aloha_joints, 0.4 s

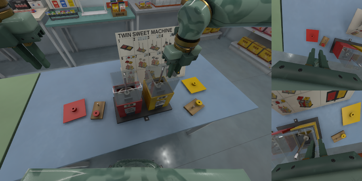R joints 125 37 -109 108 -102 96 23, 477 -153 205, 1 0 -100, 25 -97 0, 14. L joints 124 62 -86 116 -120 136 21, 419 289 302, -1 0 -100, 25 -97 0, 14. Torso joints 254. Base. Head 0 54. Camera 175 0 498, 59 0 -81, 0 -100 0
[2.164, 1.086, -1.503, 2.025, -2.094, 2.366, 0.368, 0.12, 2.188, 0.640, -1.897, 1.892, -1.788, 1.681, 0.407, 0.12, 0.254, 0.000, 0.000, 0.000, 0.001, 0.941]

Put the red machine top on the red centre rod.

[2.060, 1.214, -1.538, 2.136, -2.113, 2.230, 0.245, 0.40, 2.322, 0.697, -1.903, 1.896, -1.720, 1.779, 0.301, 0.12, 0.254, 0.000, 0.000, 0.000, 0.001, 0.941]
